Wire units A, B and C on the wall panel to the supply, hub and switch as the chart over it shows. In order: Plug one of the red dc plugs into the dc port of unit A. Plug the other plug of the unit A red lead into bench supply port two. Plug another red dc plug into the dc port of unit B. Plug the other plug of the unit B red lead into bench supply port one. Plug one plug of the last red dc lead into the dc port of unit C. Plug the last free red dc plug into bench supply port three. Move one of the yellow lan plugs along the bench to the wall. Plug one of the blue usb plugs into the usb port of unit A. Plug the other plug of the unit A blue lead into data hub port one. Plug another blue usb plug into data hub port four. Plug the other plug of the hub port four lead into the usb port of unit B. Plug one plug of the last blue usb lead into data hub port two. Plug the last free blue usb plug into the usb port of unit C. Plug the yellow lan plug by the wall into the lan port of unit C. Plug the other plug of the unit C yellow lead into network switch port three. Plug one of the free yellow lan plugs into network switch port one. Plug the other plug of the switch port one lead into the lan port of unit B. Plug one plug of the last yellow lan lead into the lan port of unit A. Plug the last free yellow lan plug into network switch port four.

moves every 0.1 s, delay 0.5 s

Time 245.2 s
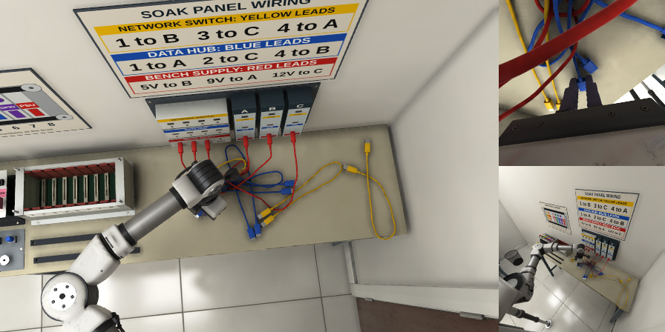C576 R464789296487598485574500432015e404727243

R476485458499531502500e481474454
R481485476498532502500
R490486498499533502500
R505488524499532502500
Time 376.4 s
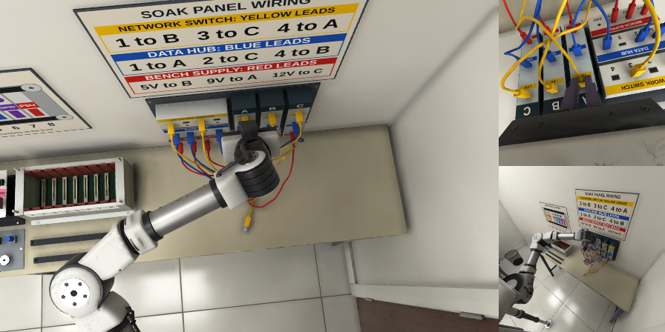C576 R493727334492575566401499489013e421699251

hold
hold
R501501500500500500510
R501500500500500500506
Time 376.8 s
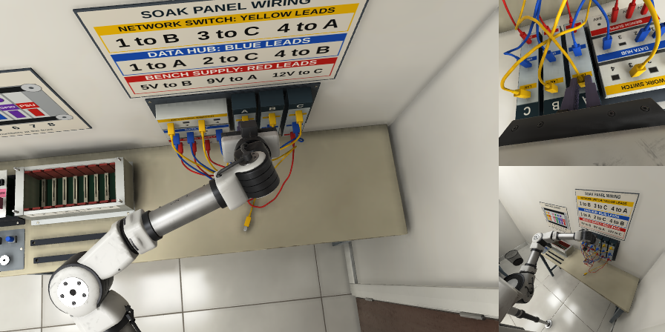C576 R493727334492575566401500489013e420699251

hold
hold
hold
hold
hold
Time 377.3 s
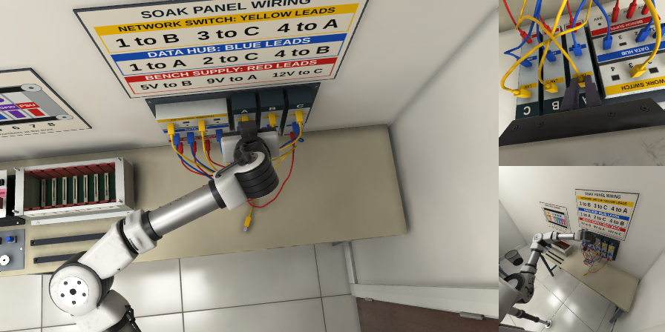C576 R493727334493575566401500489013e420700251

hold
R500500500500500500481
hold
R501500500
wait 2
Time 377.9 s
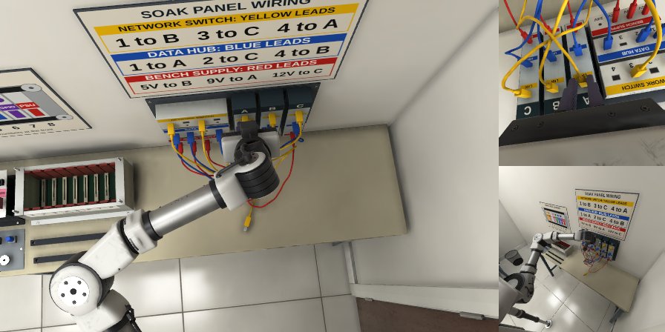C576 R494727334493575566401500489019e420700251

hold
R500501507502500500500
R498502513504500501500
R498502514
R498502513504500500500
R499502508503500499500
R500502503501500499500
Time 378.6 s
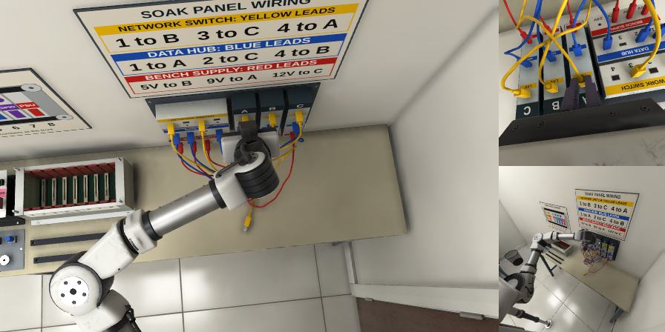C576 R493727334493575566401500489013e420700251

R500501502
R500501501500500500500
R500501501
hold
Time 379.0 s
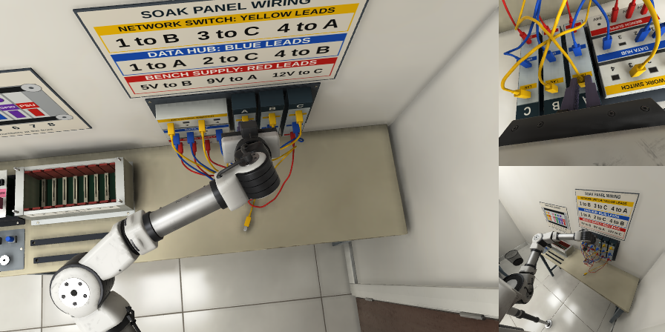C576 R493727334492574566401499489013e420700251

hold
R500501501500500500510
R500501501500500500509
hold
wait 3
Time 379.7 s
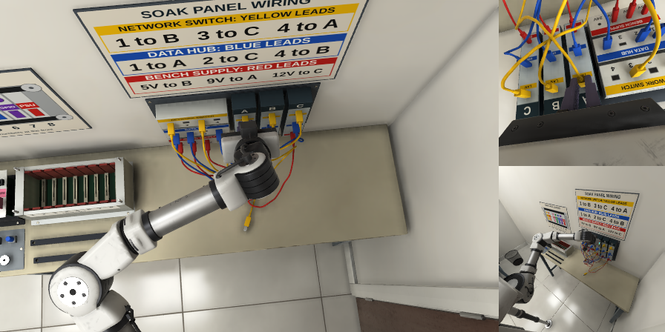C576 R493727334492574566401500489013e420700251

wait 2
R500497496
R501494492
R502488485500499500500
R502484479499497500492
R501485468497492499500
R501490458494486498500
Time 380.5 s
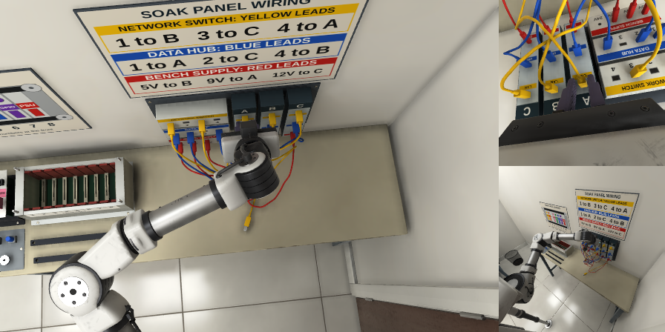C576 R493727335492574566401500489022e420700251

R500501449490478497500e510487501
R500513445488472496500
R499527447487469494500
R498538453488468493500
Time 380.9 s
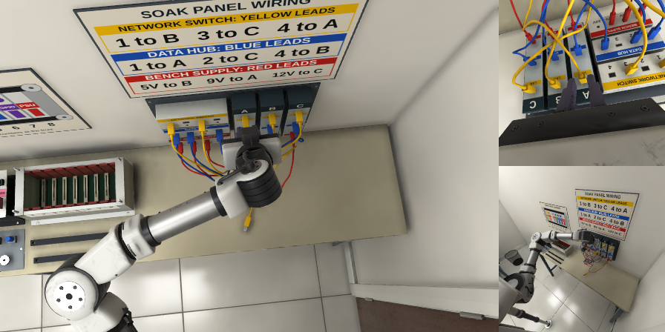C576 R494723329491575566401500487022e419697249

R496549463489470492500e502512507
R496557473490472492500e498510503
R496561482492475492500e495517504
R496562489494478492500e493526506
